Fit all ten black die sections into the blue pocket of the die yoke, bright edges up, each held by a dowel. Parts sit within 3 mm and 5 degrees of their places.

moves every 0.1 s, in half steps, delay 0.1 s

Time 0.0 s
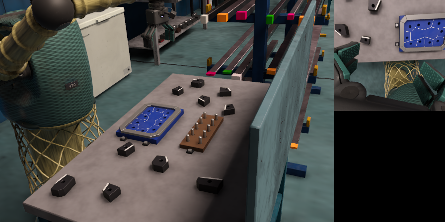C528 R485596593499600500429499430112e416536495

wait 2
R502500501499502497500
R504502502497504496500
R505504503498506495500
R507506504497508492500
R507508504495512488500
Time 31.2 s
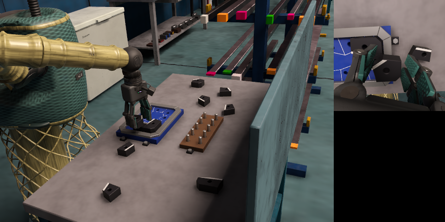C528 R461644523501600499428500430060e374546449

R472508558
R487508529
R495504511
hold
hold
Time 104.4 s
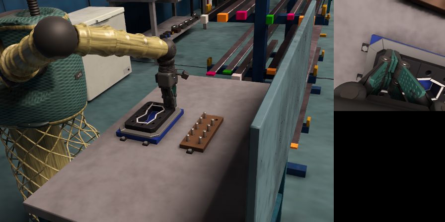C528 R492650561500600500456500410000e422551472

hold
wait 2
R501548498
R501550498
R500552496
hold
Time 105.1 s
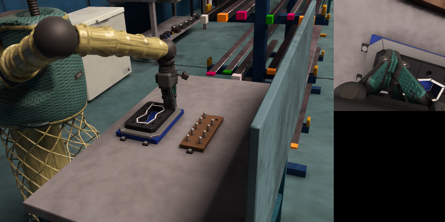C528 R492650561500600500457500410000e422551472

hold
R500540496
R500528496
R500504496e498498499
R503482495e492490498
R514472489e492490498
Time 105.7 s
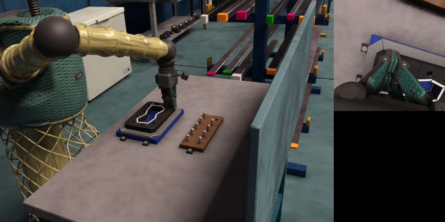C528 R492651560501600500456500410000e421551472

R530474482500500500524e498496499
R557490464e507508499
R584502446e515520501
R598504436e521528504
R602500433e525528508
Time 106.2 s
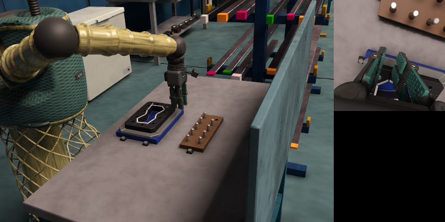C528 R504646552501600500456500410024e422552472

R603500431500500500500e528524515
R601502435e533524519
R585508445e531524518
R564516459498500499500e528524516
R536526478e520522510
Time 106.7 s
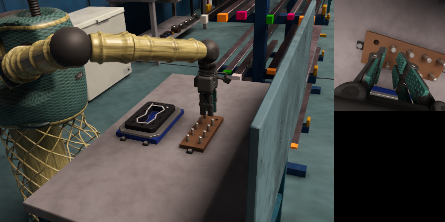C528 R531647534500600500456500410024e430559475

R515532492
R504528497
R500516500
R499506502
hold
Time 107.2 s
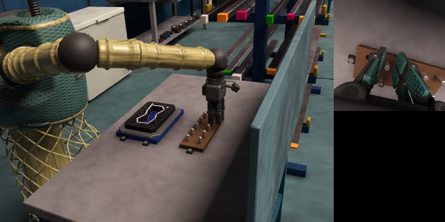C528 R536653531500600500456500410024e433564477

hold
hold
R500500500500500500476
hold
hold
hold
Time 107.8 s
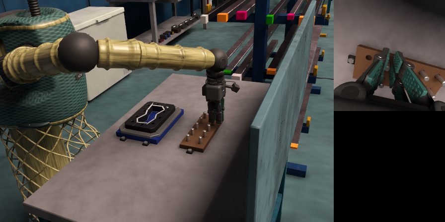C528 R536653531500600500456500410011e433564477

R499496502
R499486502
R499466502
R494442504e487476498
R477436510e478472491
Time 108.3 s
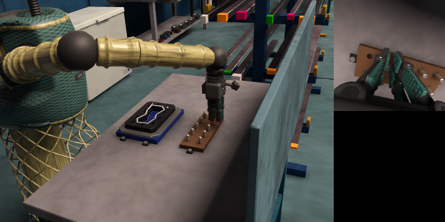C528 R536650531500600500456500410010e432562477

R449446521e466468483
R420464533e455464474
R397482544e449472467
R383496548e449476467
R380500550e450478470
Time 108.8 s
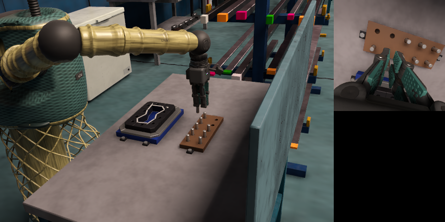C528 R519638538501600499456500410010e422553471

R385502549e456482475
R399504543e464486482
R425508531e475490487
R457512518e490500493
R482512509
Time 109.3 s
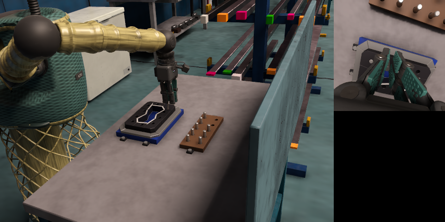C528 R491639549501600499457500410010e411548466

R494506504
hold
hold
hold
R502506501
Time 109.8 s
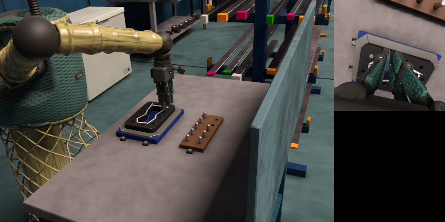C528 R488640550500600500456500410010e411548465

R501510503502502501500
R499512502
R500516500500500500500
R499520502
R501524503
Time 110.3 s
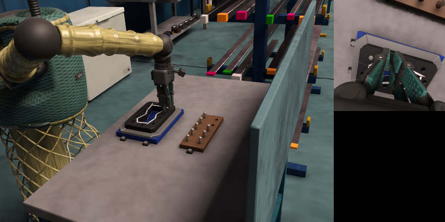C528 R488643550500600500456500410010e411549465

R501528503
R499528502e508516497
R499532502e507522495
R502528501501500498510e505514498
R500514500501500498508e501508498
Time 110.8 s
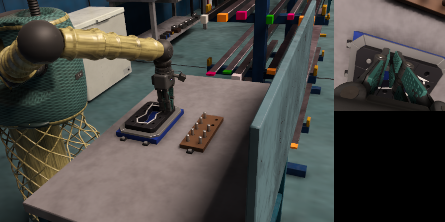C528 R488648551500600500456500410010e413552465

R499500502e498500499
R499478502499500497500e493488501
R499466502497500496500e490482502
R499476502
hold
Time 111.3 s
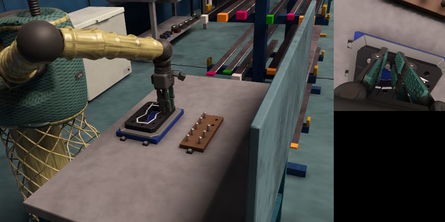C528 R488646551501600499456500410018e412550465

hold
R500500500500500500482
hold
hold
hold
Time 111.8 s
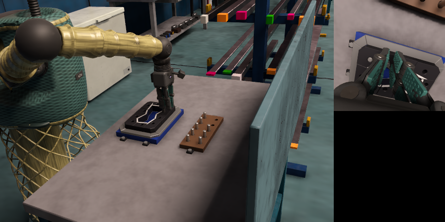C528 R488645551502600499456500410002e412550465

hold
R499506502
R500516500
R500522500
R500524500
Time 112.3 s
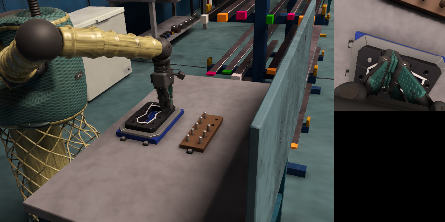C528 R488646551501600499456500410000e412550465

R499528497
R499536497
R499540497e509522496
R499544497
R499548497
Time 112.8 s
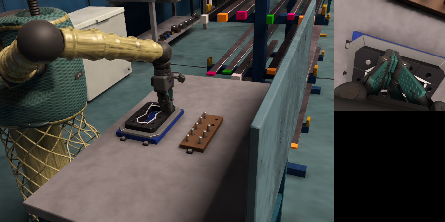C528 R488649551501600500456500410000e413552465

R499552497
R499552497
R499554497
R500552496
hold
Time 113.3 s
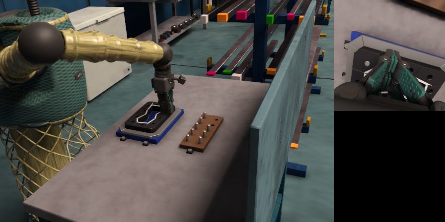C528 R488651551501600500456500410000e414553465

hold
R499538497
R499526497
R500504496e496500498
R503482495e492492498
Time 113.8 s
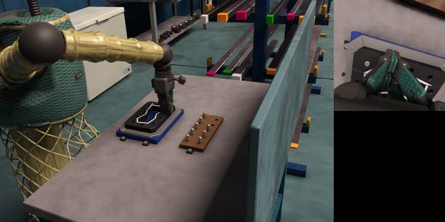C528 R488651551501600500456500410000e414552465

R513472489e492490498
R527476482500500500524e498496499
R555490463e508506502
R581498447e516516504
R596502437e523520507
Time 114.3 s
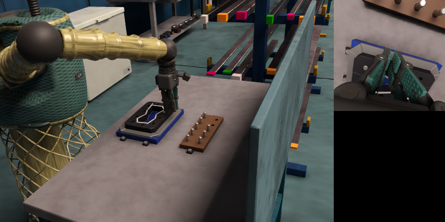C528 R495646545501600500456500410019e413552465

R600502432e530524511
R601500431500500500500e533524515
R597502433e536524518
R583508444e534522517
R561514460498500499500e528522515
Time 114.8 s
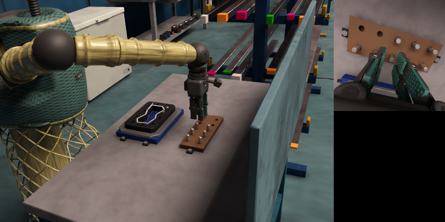C528 R522646527500600501456500410024e421559468

R534524477
R515532492
R505526498
R500516500
hold
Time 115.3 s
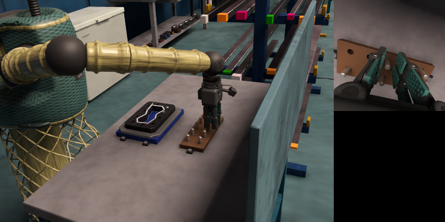C528 R531653521500600500456500410024e426563471

R499502502
hold
hold
R500500500500500500476
hold
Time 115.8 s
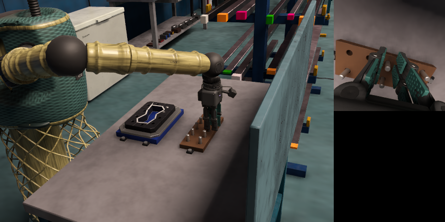C528 R531654521500600500456500410024e426563471

hold
hold
R499498502
R499490502
R499476502
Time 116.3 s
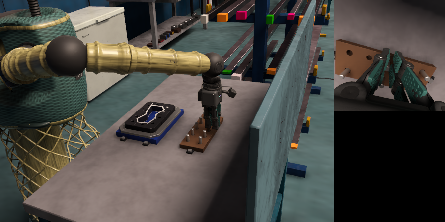C528 R531653521500600500456500410010e426563471

R497452501e490484497
R491436504e484476496
R469440511e473470491
R443454523e463472481
R415474535e449472472
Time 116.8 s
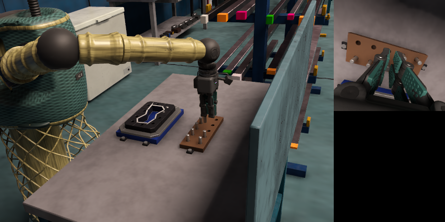C528 R526640522500600500456500410010e422558469

R390492543e441476465
R379500548e440482464
R377500547e442486468
R389502542e448490473
R407504537e461492480
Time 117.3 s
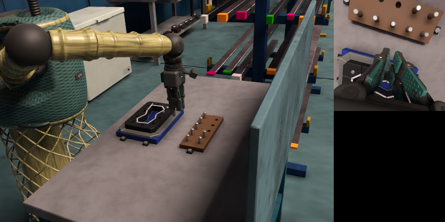C528 R496638534501600499456500410010e407552461

R438510524
R469512513
R488510505
hold
hold
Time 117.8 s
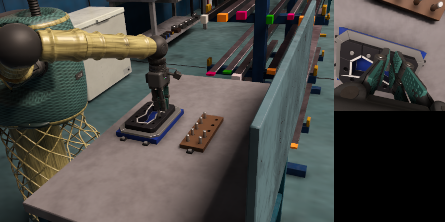C528 R484640539500600500456500410010e401550458

hold
R501504503
R502510501
R502514501
R500516500
R499520502
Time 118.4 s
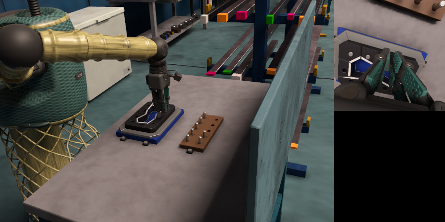C528 R484642539500600500456500410010e401551458

R499524502e506516496
R499530502
R499534502
R499532502
R499526502500500500510
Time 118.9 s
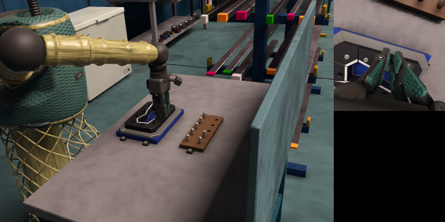C528 R484647539500600500456500410010e403553458

R499516502500500500507
R499504502
R500478500499500497500
R497464501500500496500
R496474503499500497500
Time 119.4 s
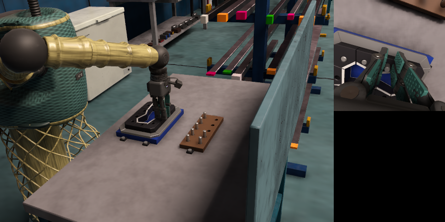C528 R484648539500600500456500410018e403553458

hold
hold
R502500501500500500482
hold
R500500500
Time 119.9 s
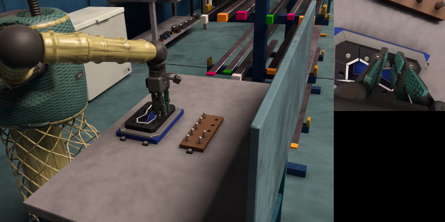C528 R484645539501600499456500410015e402551458

hold
Re500510496
R499508502
R499516502
R500522500
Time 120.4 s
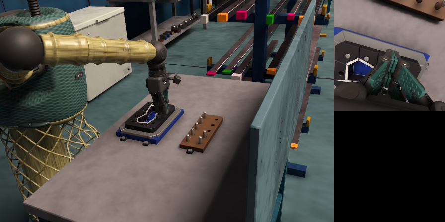C528 R484645539501600499456500410000e402553458

R500524500
R498532499
R499538497
R499540497
R500544496
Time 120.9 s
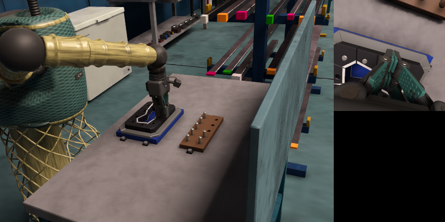C528 R484649539501600500456500410000e403554458

R500548496
R499548497e509522496
R499550497
R500550496
R500548496
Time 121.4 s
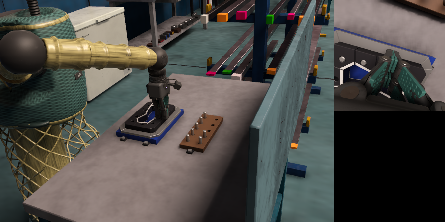C528 R484651539501600500456501410000e403555457

hold
hold
R500540496
R500528496
R500506496
R503482495e492492498
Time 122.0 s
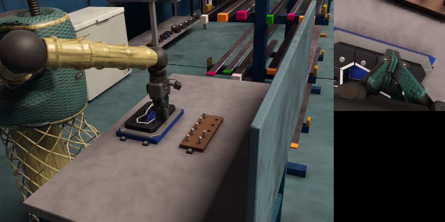C528 R484651539501600500456501410000e403555457

R513472489
R526476484500500500524
R553490467
R579500451e523512507
R594502440e529522508
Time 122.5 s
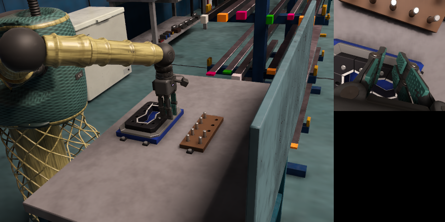C528 R493646532501600500456500410024e403553458

R601500435500500500500e537520515
R603500436e542518519
R599500439500500500500e544518523
R581508447e539520520
R560516461e532520516
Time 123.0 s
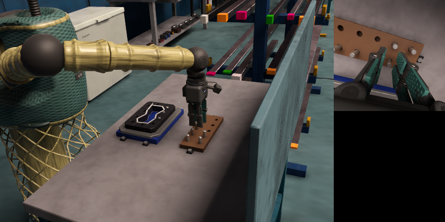C528 R520646515500600501456500410024e414559462

R533526479e522518509
R514532494e513514505
R503524499e506510501
R500514500e503508499
hold
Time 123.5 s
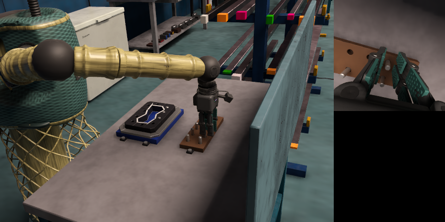C528 R526653511500600500456500410024e419564465

hold
hold
R499500502500500500476
hold
hold
hold
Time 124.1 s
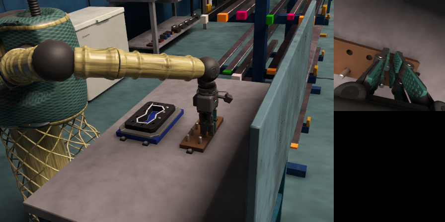C528 R526653511500600500456500410011e419564464

hold
R500500500
R500494500
R500486500
R498466504
R494444504e488474501
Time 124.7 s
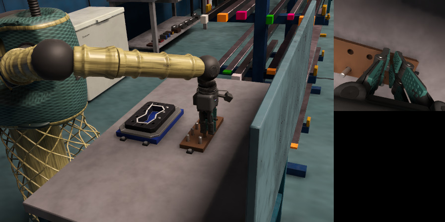C528 R526652511500600500456500410010e419563465

R475436510e477472493
R447444520e462472483
R419462530e448474475
R395484538e438482468
R381498542e432486465
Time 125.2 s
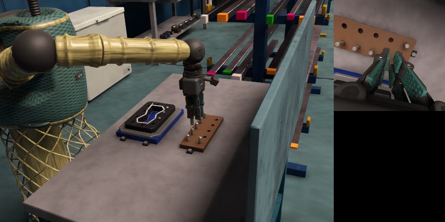C528 R512638516501600500456500410010e410556461

R378500545e434490466
R385500544e440494472
R398504537e449498476
R423508528e465502484
R455512517e484504492
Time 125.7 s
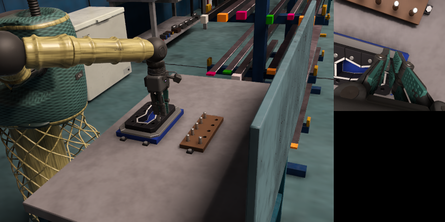C528 R482638527501600500456500410010e392553453

R482512509
R494506504
hold
hold
hold
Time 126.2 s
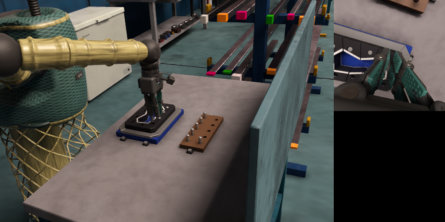C528 R478640528500600500456500410010e390554451

R502504501
R500510500
R499514502
R499516502
R502520501
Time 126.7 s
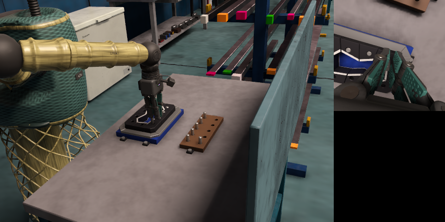C528 R478643528500600500456500410010e390554451

R500526500
R501530498
R501536498e508518497
R501534498e508518497
R501528498498500499510e507512499
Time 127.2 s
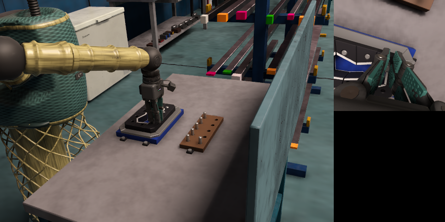C528 R478647528500600501456500410010e392556451

R500516500498500499508
R500504500
R500478500499500497500
R499464502498500495500
R499474502
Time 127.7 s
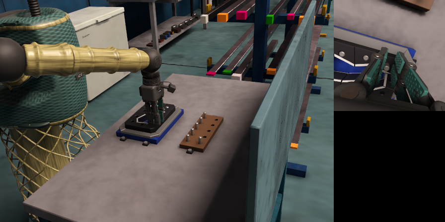C528 R478647528501600500456500410018e392556451

hold
hold
R500500500500500500482
hold
hold
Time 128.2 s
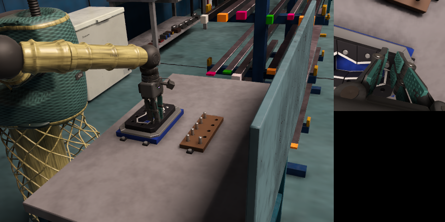C528 R478645528502600500456500410009e390555451

hold
hold
R501506503
R501516503
R500522500
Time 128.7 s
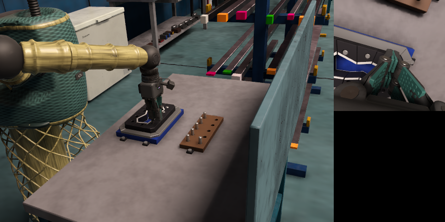C528 R478646528502600499456500410000e391555451

R498526499e506518496
R499534497
R500538496
R500542496
R498550495
